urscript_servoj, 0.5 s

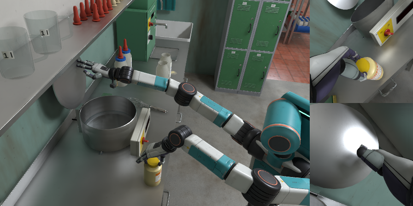R joints -35 113 50 36 -119 25 -144, 569 -860 294, 47 -57 -68, 43 -52 74, 39, tips 52 87 65, 25 133 101, 2 149 97, -16 135 101, -36 117 86. L joints 121 -14 -88 61 98 -66 23, 514 -298 138, -4 4 -100, -57 82 6, 44, tips 13 -33 124, 21 -93 122, 3 -91 123, -14 -123 110, -33 -111 92. Torso joints 250. Camera 975 302 993, -48 -66 -58, -82 57 3
servoj([-0.6087, 1.9741, 0.8650, 0.6300, -2.0829, 0.4356, -2.5140]) # right
rq_move(149) # right
set_thumb([0.052, 0.087, 0.065]) # right
set_index([0.025, 0.133, 0.101]) # right
set_middle([0.002, 0.149, 0.097]) # right
set_ring([-0.016, 0.135, 0.101]) # right
set_little([-0.036, 0.117, 0.086]) # right
servoj([2.1197, -0.2409, -1.5402, 1.0640, 1.7067, -1.1461, 0.4088]) # left
rq_move(134) # left
set_thumb([0.013, -0.033, 0.124]) # left
set_index([0.021, -0.093, 0.122]) # left
set_middle([0.003, -0.091, 0.123]) # left
set_ring([-0.014, -0.123, 0.110]) # left
set_little([-0.033, -0.111, 0.092]) # left
set_torso([0.250])

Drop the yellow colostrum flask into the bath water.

servoj([-0.6213, 1.9840, 0.8696, 0.6067, -2.0092, 0.4577, -2.5774]) # right
rq_move(155) # right
set_index([0.025, 0.132, 0.100]) # right
set_middle([0.014, 0.145, 0.100]) # right
servoj([2.1302, -0.2539, -1.5214, 1.0246, 1.7133, -1.1649, 0.3833]) # left
rq_move(174) # left
set_thumb([0.014, -0.068, 0.109]) # left
set_index([0.021, -0.074, 0.123]) # left
set_middle([0.004, -0.074, 0.122]) # left
set_little([-0.032, -0.110, 0.092]) # left
